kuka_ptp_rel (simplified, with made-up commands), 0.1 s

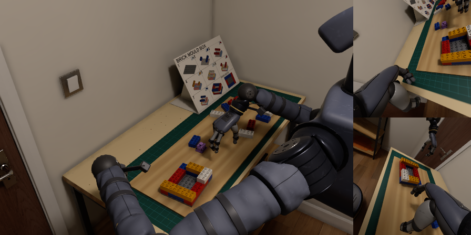R joints 27 28 -30 110 61 -83 -28, 458 -87 86, -2 2 -100, 31 95 1, 81, tips 15 -1 124, 24 94 125, 7 95 125, -10 40 66, -22 39 60. L joints 46 64 -50 91 86 -54 -24, 560 342 106, 0 0 -100, -76 65 0, 42, tips 15 -18 124, 23 -75 125, 7 -75 125, -10 -40 66, -21 -39 60. Torso joints 765. Camera -77 727 852, 58 -60 -55, -73 -68 -4

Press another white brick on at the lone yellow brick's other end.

R: PTP_REL {A1 -3.14, A2 3.19, A3 4.23, A4 1.24, A5 -0.48, A6 1.40, A7 2.51}
R: GRIP(80.5)
L: PTP_REL {A1 -0.05, A2 0.03, A3 0.02, A4 -0.05, A5 0.10, A6 0.04, A7 -0.11}
L: GRIP(41.8)
